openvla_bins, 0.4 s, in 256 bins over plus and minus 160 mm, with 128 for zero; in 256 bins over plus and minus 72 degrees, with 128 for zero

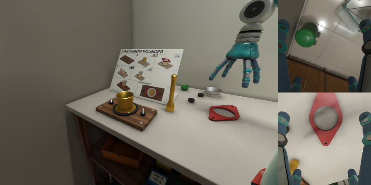R 363 -52 402, -1 93 37, -26 36 -90, 126, tips 0 -73 123, 72 0 123, 0 73 123, -73 0 123. L -422 -18 -100, 0 92 39, 77 -24 59, 126, tips 0 73 123, 73 0 123, 0 -73 123, -73 0 123. Base. Head -40 23. Camera 264, 0 -92 -39

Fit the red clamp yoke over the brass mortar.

136 157 139 129 128 128 255 128 128 128 128 128 128 128 128 128 128 128 128 128 128 128 128 128 128 255 128 128 128 128 128 128 128 128 128 128 128 128 128 128 128 128 128
